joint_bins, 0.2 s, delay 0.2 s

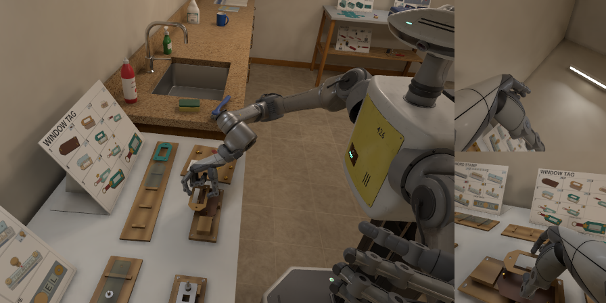R joints 36 45 -40 120 -148 69 -101, 558 -68 58, 9 48 -88, 99 -11 4, 29, tips 15 20 123, 17 82 125, 7 48 70, -11 45 62. L joints 1 40 79 140 -97 69 -106, 340 427 492, 80 -60 4, -55 -75 -37, 104, tips 9 10 133, 25 -112 135, 7 -113 135, -11 -113 131. Torso joints 738. Base. Camera 508 642 765, -3 -80 -59, -100 -1 6

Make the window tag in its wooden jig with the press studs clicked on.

127 128 128 129 127 128 128 35 128 128 127 128 128 128 128 128 128 128 128 128 128 128 128 128 128 128 128 255 128 128 128 128 128 128 128 128 128 128 128 128 128 128 128 128
